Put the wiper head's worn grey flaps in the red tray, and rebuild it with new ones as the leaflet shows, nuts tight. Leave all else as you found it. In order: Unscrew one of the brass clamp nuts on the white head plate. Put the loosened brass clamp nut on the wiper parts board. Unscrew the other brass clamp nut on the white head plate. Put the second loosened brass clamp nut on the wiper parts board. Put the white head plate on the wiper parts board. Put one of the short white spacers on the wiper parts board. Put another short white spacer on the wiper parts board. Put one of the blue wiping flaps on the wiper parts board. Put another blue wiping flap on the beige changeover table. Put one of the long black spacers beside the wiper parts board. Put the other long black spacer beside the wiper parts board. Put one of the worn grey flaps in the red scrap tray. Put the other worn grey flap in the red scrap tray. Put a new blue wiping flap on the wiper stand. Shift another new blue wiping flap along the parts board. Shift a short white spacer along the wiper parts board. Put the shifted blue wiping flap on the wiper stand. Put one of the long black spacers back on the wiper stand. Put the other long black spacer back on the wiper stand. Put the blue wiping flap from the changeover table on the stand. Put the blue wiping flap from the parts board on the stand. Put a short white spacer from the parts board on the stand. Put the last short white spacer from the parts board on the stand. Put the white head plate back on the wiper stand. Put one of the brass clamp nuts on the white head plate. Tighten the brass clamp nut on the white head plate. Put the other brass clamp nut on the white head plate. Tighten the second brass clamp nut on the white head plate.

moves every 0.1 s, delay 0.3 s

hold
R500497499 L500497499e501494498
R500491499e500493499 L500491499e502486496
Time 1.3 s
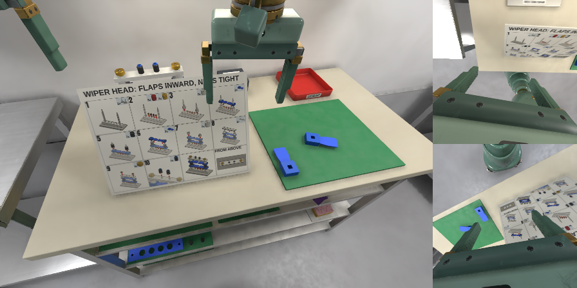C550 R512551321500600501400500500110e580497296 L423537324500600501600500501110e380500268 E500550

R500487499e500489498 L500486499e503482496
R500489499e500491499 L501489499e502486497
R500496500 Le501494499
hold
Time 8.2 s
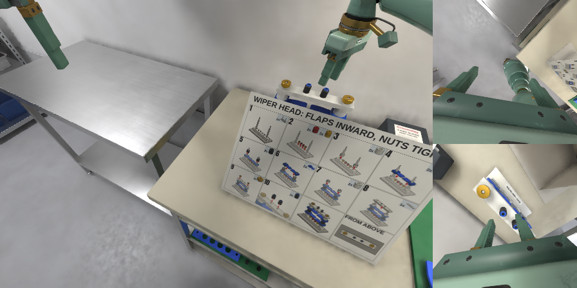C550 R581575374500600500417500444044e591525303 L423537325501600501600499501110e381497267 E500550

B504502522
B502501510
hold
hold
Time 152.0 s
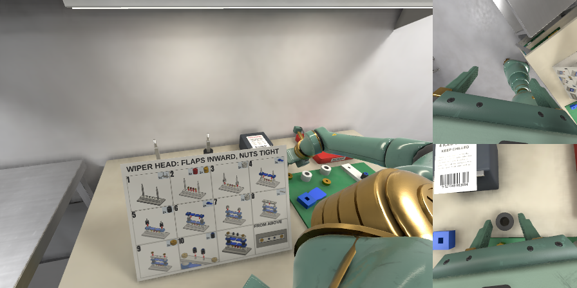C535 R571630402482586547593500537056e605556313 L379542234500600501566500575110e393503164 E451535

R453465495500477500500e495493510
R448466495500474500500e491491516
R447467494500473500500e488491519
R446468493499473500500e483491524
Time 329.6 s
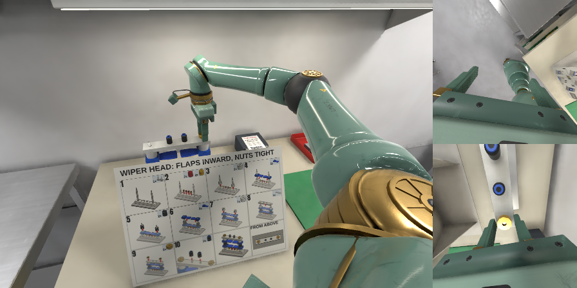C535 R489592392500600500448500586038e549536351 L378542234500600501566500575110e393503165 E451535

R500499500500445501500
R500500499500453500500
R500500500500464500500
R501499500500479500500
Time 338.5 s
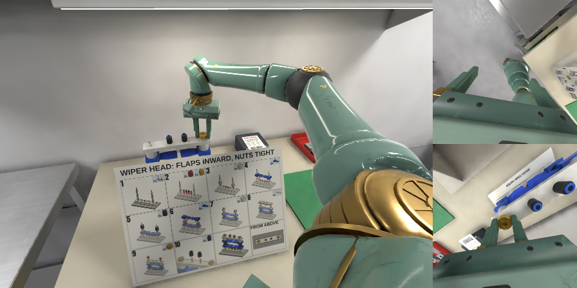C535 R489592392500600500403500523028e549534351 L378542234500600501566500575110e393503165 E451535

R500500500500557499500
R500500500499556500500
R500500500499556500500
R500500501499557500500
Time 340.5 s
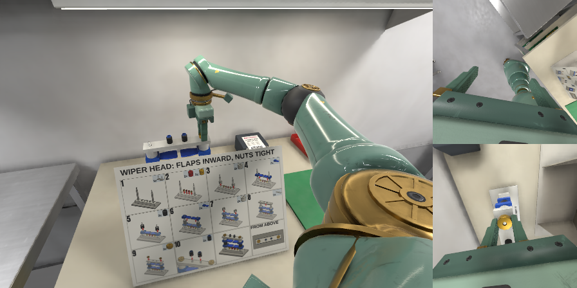C535 R489592391500600500520500402028e549544351 L379542234500600501566500575110e393503165 E451535

R502500501499543500500
R502500500499529500500
R502500500499513500500
R502500500499503500514
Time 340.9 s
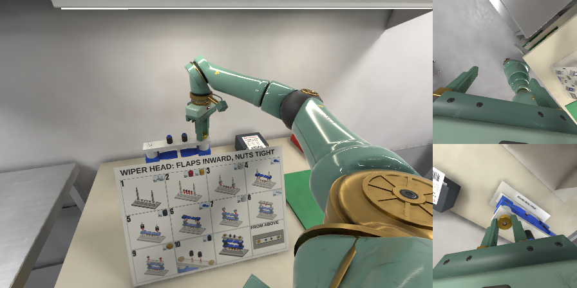C535 R489592392500600501444501417028e549547351 L379542234500600501566500575110e393503165 E451535

R502500500499500500510
hold
hold
R499499499500492500500
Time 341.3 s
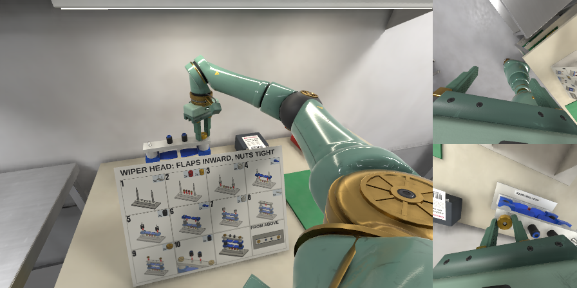C535 R489592392500600501429501429042e548548351 L379542234500600501566500575110e393503165 E451535

R499499499500478500500
R500499500500464500500
R501499500500452500500
R501500500500445500500
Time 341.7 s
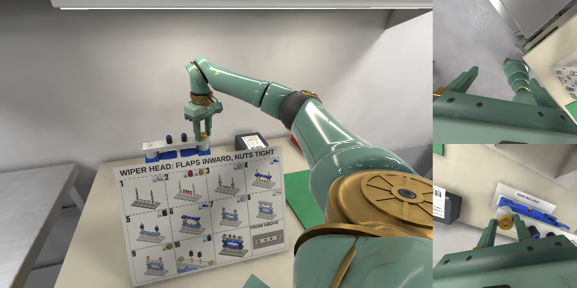C535 R489592391500600500441500419038e548547351 L379542234500600501566500575110e393503165 E451535

R500499499500443501500
R500499499501443501500
R500500500501443501500
R500500500500444500500
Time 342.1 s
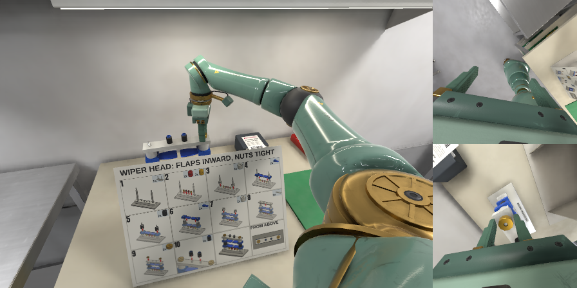C535 R489592392500600500504500400038e548545351 L378542234500600501566500575110e393503165 E451535

R500499500500443500500
R500499500501443500500
R501499499501444500500
R501499499500443501500
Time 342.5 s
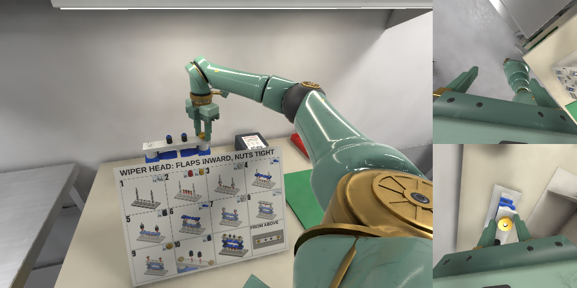C535 R489592392500600500578500438038e549543351 L378542234500600501566500575110e393503165 E451535

R500499500500443501500
R500500500500443500500
R500500500500444500500
R500499499500444501500
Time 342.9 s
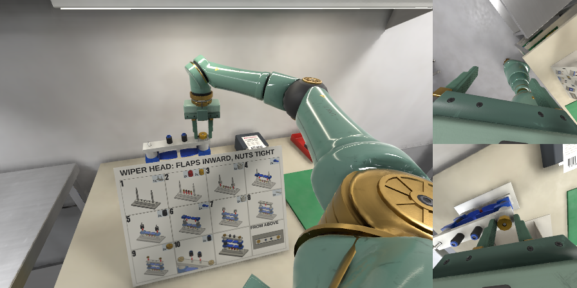C535 R489592392500600500596500529038e549540351 L378542234500600501566500575110e393503165 E451535

R501499500501443501500
R501500500501443500500
R500500500500443500500
R499499499500443500500
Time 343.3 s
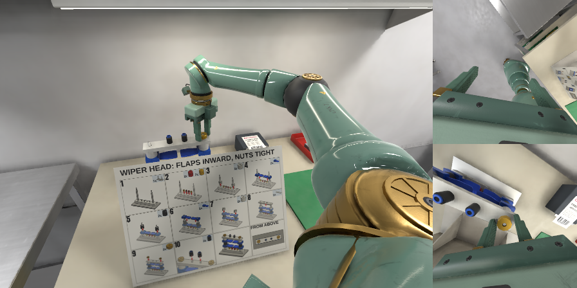C535 R489592391500600500551500586038e549538351 L379542234500600501566500575110e393503165 E451535

R500499499500444500500
R501499500500444501500
R501500500500443501500
R501499500500443500500
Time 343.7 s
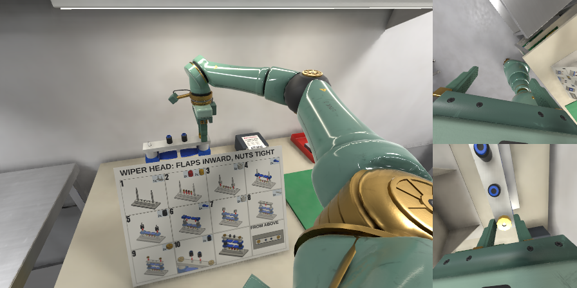C535 R489592391500600500467500594038e549537351 L379542234500600501566500575110e393503165 E451535

R500499500500443500500
R500499500500449500500
R500500499500458500500
R501500499500471500462
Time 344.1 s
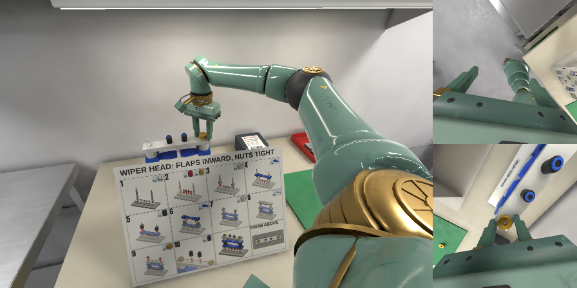C535 R489592392500600500407500537038e549535351 L378542234500600501566500575110e393503165 E451535

R501500500500487500500
R501499500
hold
hold
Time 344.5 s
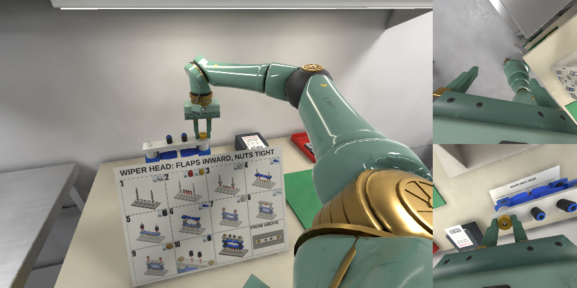C535 R489592391500600500401500483028e549534351 L379542234500600501566500575110e393503165 E451535

hold
R501499500500514500500
R501499500500530500500
R501499500500544500500
R501499500500552500500
R501499500500556500500
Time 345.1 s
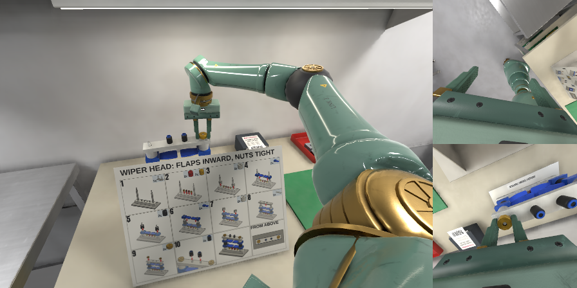C535 R489592391500600500400500498028e549534351 L379542234500600501566500575110e393503165 E451535

R500499500500557500500
R500499500500557499500
R500499500499557499500
R500499500499556500500
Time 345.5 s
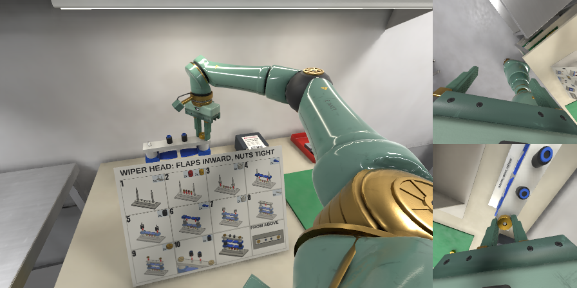C535 R489592391500600500427500569028e549535351 L379542234500600501566500575110e393503165 E451535

R500499501499556500500
R500499501499557500500
R500499501500557500500
R500499501500557500500
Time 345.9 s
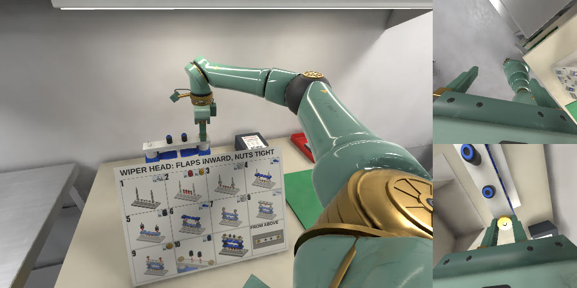C535 R489592391500600500515500599028e549538351 L379542234500600501566500575110e393503165 E451535

R500499501500557500500
R500499501499557500500
R500499502499557500500
R500499502500557500500
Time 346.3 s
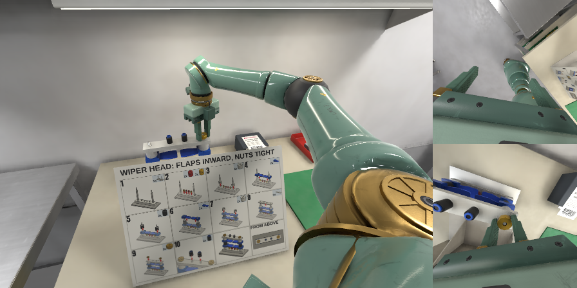C535 R489592391500600500584500554028e549540351 L379542234500600501566500575110e393503165 E451535

R501499502500558500500
R501499502500558499500
R501499502500557499500e499500500
R501499502500557499500
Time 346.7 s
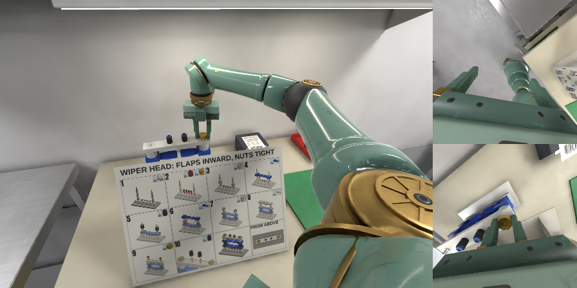C535 R489592391500600500596500471028e549542351 L379542234500600501566500575110e393503165 E451535

R501499502500558499500
R501499501499558499500
R501499501499558499500
R501499501499557500500
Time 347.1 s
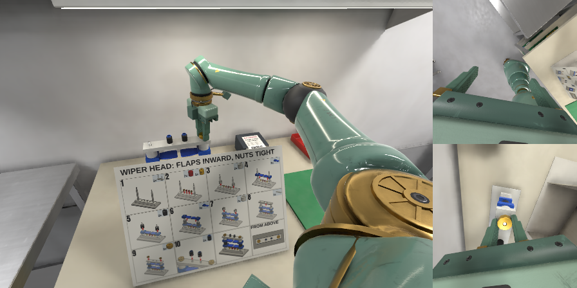C535 R489592391500600500551500414028e549543351 L379542234500600501566500575110e393503165 E451535

R502499501499556500500
R501500501500549500500
R500500501500538499500
R500500501499522500500
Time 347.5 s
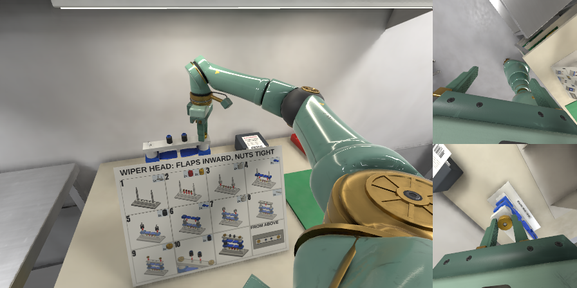C535 R489592391500600500459500409030e549546351 L379542234500600501566500575110e393503165 E451535

R501500501
R501500501500503500500
hold
hold
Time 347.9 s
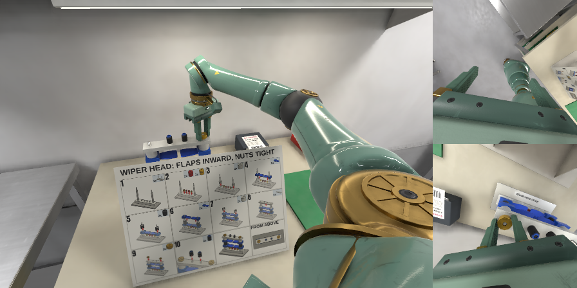C535 R489592391500600500431500428029e548547351 L379542234500600501566500575110e393503165 E451535

R501500501500510500500
R501500501500518500500
R501500500500514500500
R501500500500506500500
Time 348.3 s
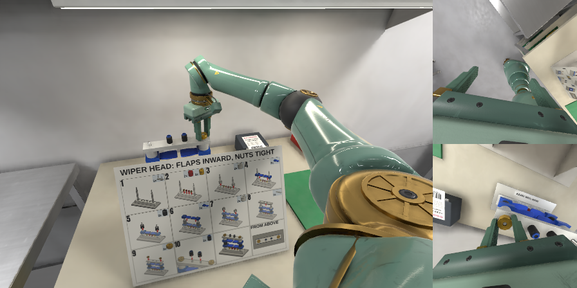C535 R489592391500600500429500429029e548547351 L379542234500600501566500575110e393503165 E451535

hold
hold
R501500500500501500515
hold
